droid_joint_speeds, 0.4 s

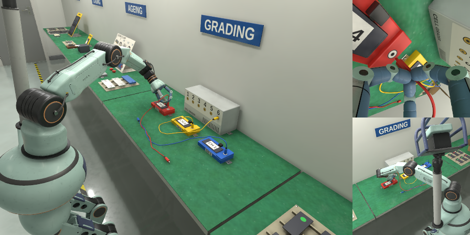R joints -31 60 55 -52 76 121, 611 182 80, 27 -67 -69, 26 -64 72, 2, tips 0 -9 130, 9 2 133, -9 2 133. Torso joints 256. Base. Camera -28 -858 686, 48 72 -50, 84 -55 2

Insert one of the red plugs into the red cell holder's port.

[0.01, 0.03, -0.01, 0.02, -0.04, 0.01, 1.00, 0.000, 0.000, 0.000, 0.000, 0.000, 0.000, 0.000, 0.000, 0.000, 0.000, 0.000, 0.000, 0.000]
